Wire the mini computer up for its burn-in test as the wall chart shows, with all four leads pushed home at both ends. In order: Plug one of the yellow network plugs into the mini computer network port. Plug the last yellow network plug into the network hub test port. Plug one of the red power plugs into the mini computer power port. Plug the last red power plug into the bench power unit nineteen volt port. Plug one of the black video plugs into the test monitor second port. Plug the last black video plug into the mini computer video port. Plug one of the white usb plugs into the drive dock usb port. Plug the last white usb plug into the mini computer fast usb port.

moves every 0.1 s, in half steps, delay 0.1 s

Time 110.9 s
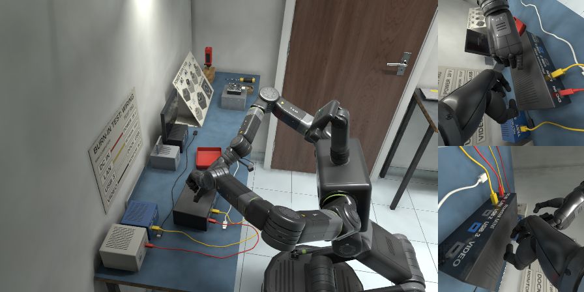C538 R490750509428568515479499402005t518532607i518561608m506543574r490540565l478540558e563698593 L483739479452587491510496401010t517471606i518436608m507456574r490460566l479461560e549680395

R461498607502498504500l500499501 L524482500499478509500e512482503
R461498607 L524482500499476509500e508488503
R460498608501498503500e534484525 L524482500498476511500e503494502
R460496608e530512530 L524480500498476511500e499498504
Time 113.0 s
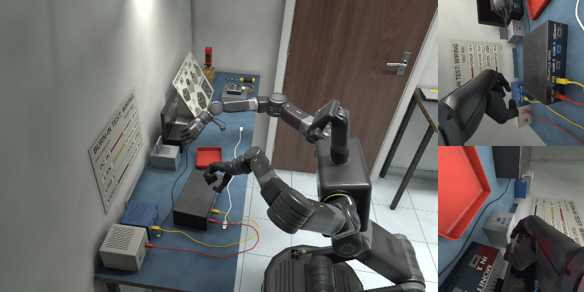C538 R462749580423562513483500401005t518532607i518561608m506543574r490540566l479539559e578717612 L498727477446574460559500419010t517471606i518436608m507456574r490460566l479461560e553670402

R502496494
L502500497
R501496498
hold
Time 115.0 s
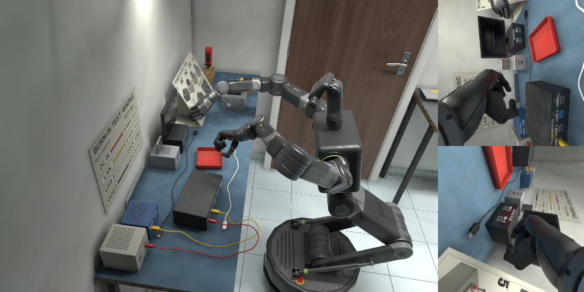C538 R471749629422562512485500401005t518532607i518561608m506543574r490540566l479539559e586716661 L507727527446574459559500420010t517471606i518436608m507456574r490460566l479461560e563671451

hold
hold
hold
hold
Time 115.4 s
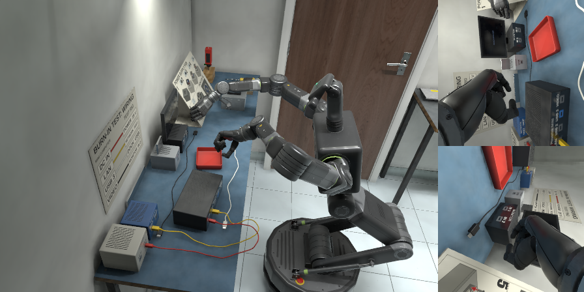C538 R471749629422562512484500401005t518532607i518561608m506543574r490540566l479539559e586717661 L507727527446574460559500420010t517471606i518436608m507456574r490460566l479461560e562670451

hold
R502518494500498500500t500501500i500498500
R500538493500496500500t500502499i500498499
R500548493500494500500t500506497i501494497m500501499r500500499l500500499
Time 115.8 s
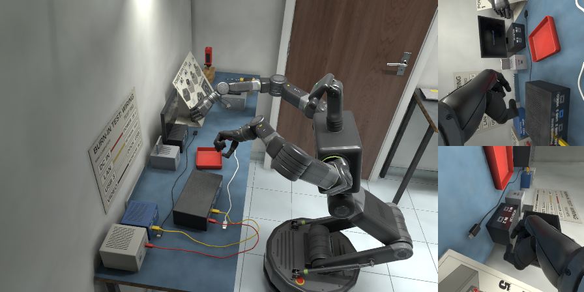C538 R471752629422562512485500401004t518533607i518561608m506543574r490540566l479539559e586717661 L507727526446574460559500420010t517471606i518436608m507456574r490460566l479461560e562670451

R499536494t500501500i500499500m500501501r500500501l501500500
R501520496t500504498i500496498m500500499r500500499l501500499
Rt500499501i500501501m500500501r500500501l500500501
Rt500501500i500498500r500500499l500501500
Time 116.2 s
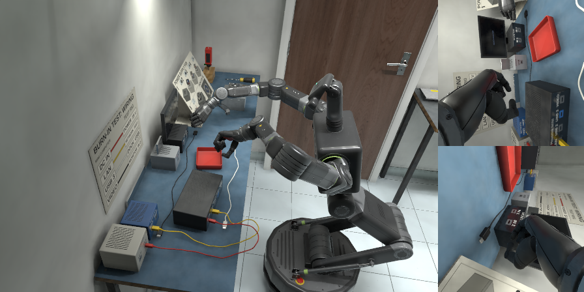C538 R470758628422562510488500401000t518536605i518558607m506544573r490540566l479539559e585722661 L507727527446574460559500420010t517471606i518436608m507456574r490460566l479461560e562671451

Rt500504498i501495498m500500498r500500497l500501498
Rt500499501i500501501m500500501r500500501l500500501
R500504500l500499501
R499512502r500500502
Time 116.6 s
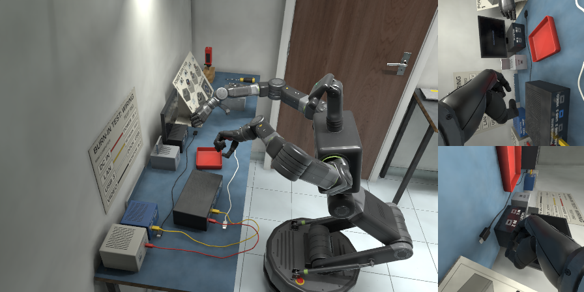C538 R470758628422562510487500401000t518538605i519556607m506543573r490540565l479539559e585722661 L507727526446574460559500420010t517471606i518436608m507456574r490460566l479461560e562670451

R495524504502498501500
R493532507
R491542506e488522489
R491542506
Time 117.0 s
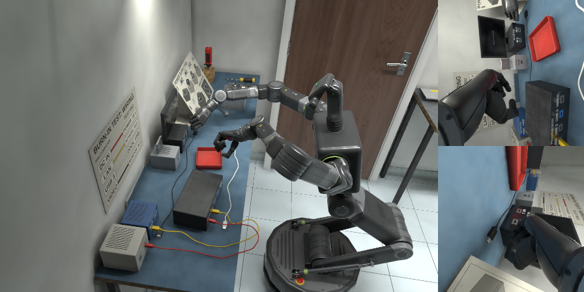C538 R469763629422561510488501401000t518536606i519559608m506543574r490540566l479539560e584726660 L507727526446574460559500420010t517471606i518436608m507456574r490460566l479461560e562671451

R494542505
R498534503
R500528500
R501518498
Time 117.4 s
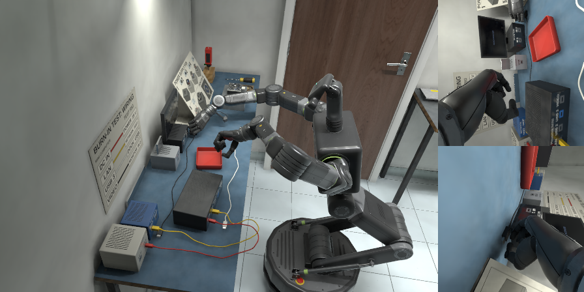C538 R467773630422561510488501401000t518536607i519559608m506543574r490540566l479539560e582730658 L507727526446574460559500420010t517471606i518436608m507456574r490460566l479461560e562671451

R504510498
R509502497
R519502496
R527502496
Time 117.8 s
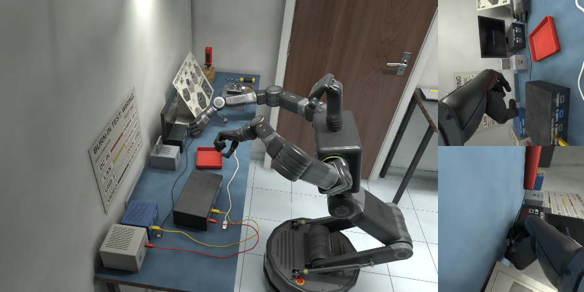C538 R468774630421561510488500401000t517535606i519559608m506543574r490540566l479539560e582732658 L507727526446574460559500420010t517471606i518436608m507456574r490460566l479461560e562671451

R532500495i499500500
R534500496
R532500495
R532500495e521492515
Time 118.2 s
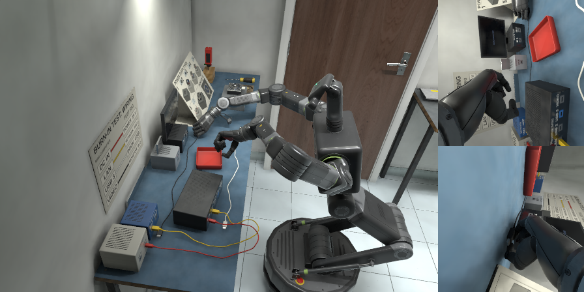C538 R474774629421561510488500401001t517535606i518559608m506543574r490540566l479539560e587731662 L507727526446574460559500420010t517471606i518436608m507456574r490460566l479461560e562671451

R529500496e520490514
R527500496e517494511
R517488497e512492508
R507466497500502500500e504480505
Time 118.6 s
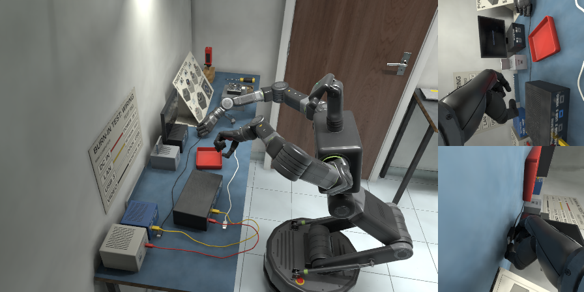C538 R479774629421561510488501401001t517535606i518559608m506543574r490540566l479539560e591729665 L507727526446574460559500420010t517471606i518436608m507456574r490460566l479461560e562671451

R499440497497510501500e504460505
R501426496498522499500
R505434493498530499500
R505456493498532499500
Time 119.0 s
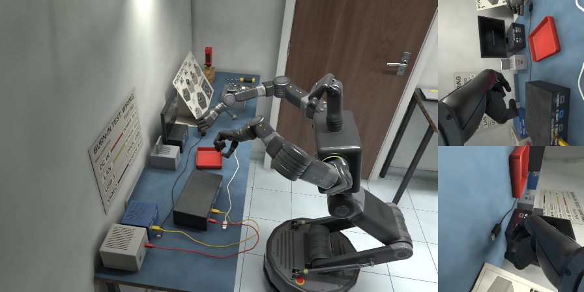C538 R479764629423562517479500402001t518535606i518559608m506543574r490540566l479539560e593722666 L507727527446574460559500420010t517471606i518436608m507456574r490460566l479461560e562670451

R505478493497532498500
R503486495497528498500
R505490493497524498500
R506492495498522499500
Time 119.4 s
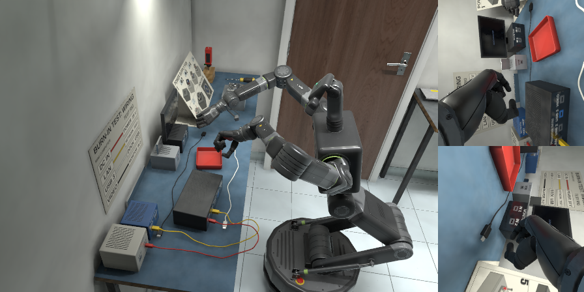C538 R480760629429563531460499409001t518535606i518559608m506543574r490540566l479539560e592706664 L507727526446574459559500420010t517471606i518436608m507456574r490460566l479461560e562670451

R505494493498522499500
R505494496496530499500
R503492495496538499500
R505490496497542501500
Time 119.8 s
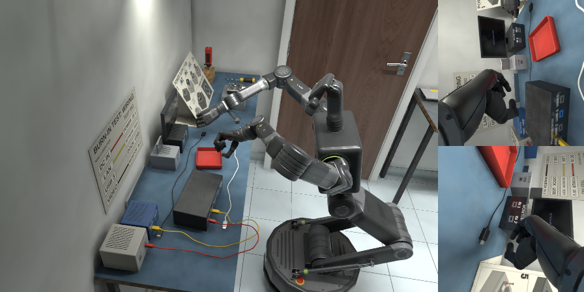C538 R481759628436565541444497417001t518535606i518559608m506543574r490540566l479539560e591706663 L507727527446574460559500420010t517471606i518436608m507456574r490460566l479461560e562670451

R505490493498542499500
R505492493497540498500
R505494493497540498500
R503496495498540499500
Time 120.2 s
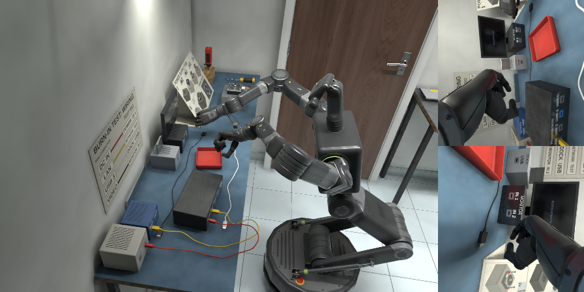C538 R482758628450567556423496436001t518535606i518559608m506543574r490540566l479539560e588710662 L507727526446574460559500420010t517471606i518436608m507456574r490460566l479461560e562670451

R505496493498542499500e461496468
R503496495497542498500e460492466
R503496495497542498500
R505498496498540499500
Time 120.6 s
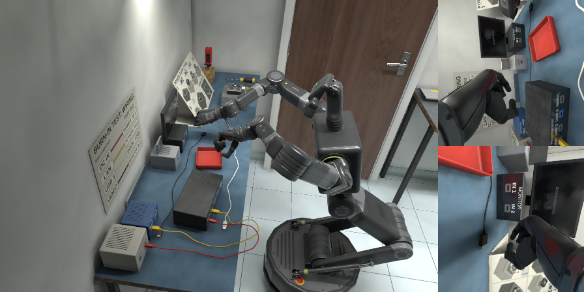C538 R483758628469569566408496461001t518535606i518559608m506543574r490540566l479539560e581710656 L507727526446574460559500420010t517471606i518436608m507456574r490460566l479461560e562671451

R505498496498540499500
R504498498497540498500
R502498497497540498500e463496455
R504500498497540498500
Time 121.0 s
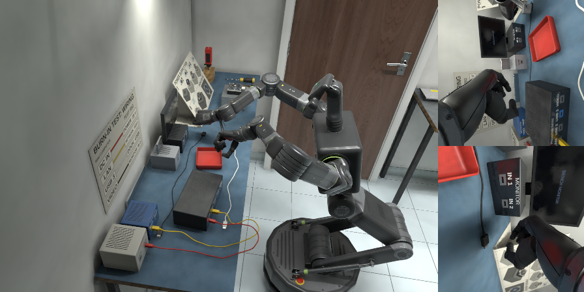C538 R484758627489570570401497487001t518535606i518559608m506543574r490540566l479539560e573710649 L507727526446574460559500420010t517471606i518436608m507456574r490460566l479461560e562671451

R504498498498542499500
R504502498498540499500
R501502498497540498500
R503504499497536498500e473506458
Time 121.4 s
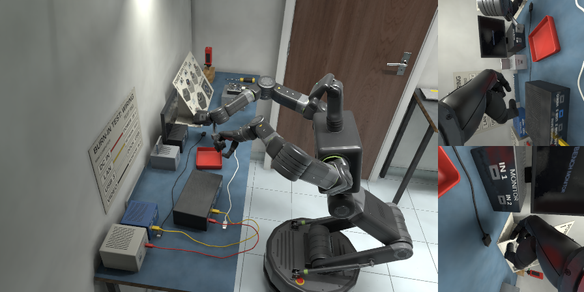C538 R485758627507572569401498512001t518535606i518559608m506543574r490540566l479539560e567710640 L507727526446574460559500420010t517471606i518436608m507456574r490460566l479461560e562670451

R503508499498530499500e477498460
R503514499500522500500e483504469
R502518501500516500500e485510475
R502514501500510500500
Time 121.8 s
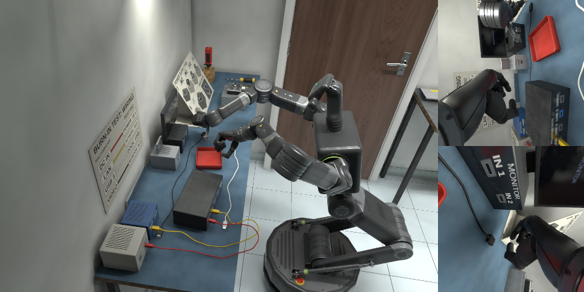C538 R486761627523573565406499535001t518535606i518559608m506543574r490540566l479539560e562710633 L507727526446574460559500420010t517471606i518436608m507456574r490460566l479461560e562671451

hold
hold
R503498499
hold
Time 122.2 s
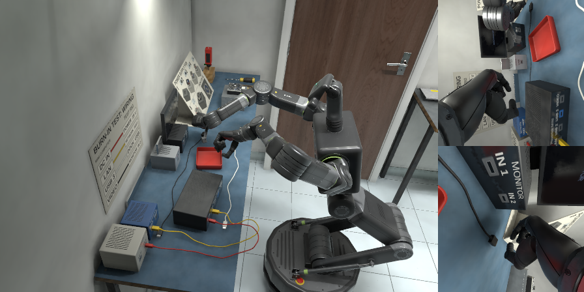C538 R486763627525573564407499538001t518535606i518559608m506543574r490540566l479539560e561712631 L507727526446574460559500420010t517471606i518436608m507456574r490460566l479461560e562671451

hold
R502498501
R502498504
hold
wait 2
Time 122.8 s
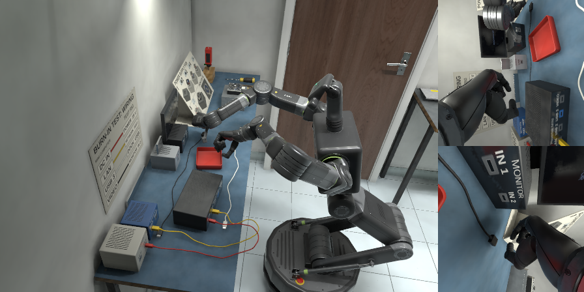C538 R486763627525573564407499537001t518535606i518559608m506543574r490540566l479539560e561712632 L507727526446574460559500420010t517471606i518436608m507456574r490460566l479461560e562671451

R502504497498498499500t500497500i500503500
R502510497498496499500t499491500i499509500
R505518496498494499500t499487501i498513500
R508522496499494502500
R506526495499494502500
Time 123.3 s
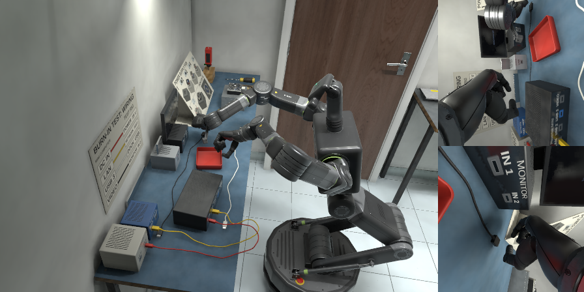C538 R486765627524573564406500535013t517527607i517567608m506543574r490540566l479539560e561713632 L507727526446574460559500420010t517471606i518436608m507456574r490460566l479461560e562671451

R505526496500494500500t500498499
R504526498
R504524498500498500500
R503522499
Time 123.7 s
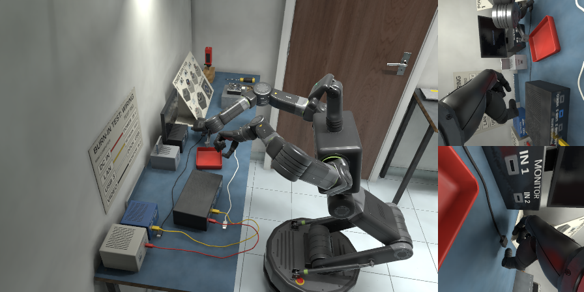C538 R487771626522573565405500532021t517522606i517572608m506543574r490540566l479539560e562715633 L507727526446574460559500420010t517471606i518436608m507456574r490460566l479461560e562671451

R503518499
R502512501
R500508500
hold
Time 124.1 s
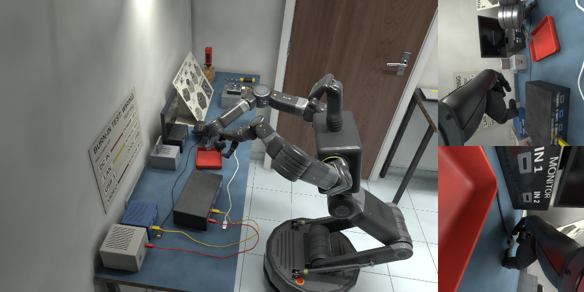C538 R487775626521573565405500531021t517522606i517572608m506543574r490540566l479539560e562718633 L507727526446574460559500420010t517471606i518436608m507456574r490460566l479461560e562671451

hold
hold
Rt500502500i500497500
Rt501505500i501495500
hold
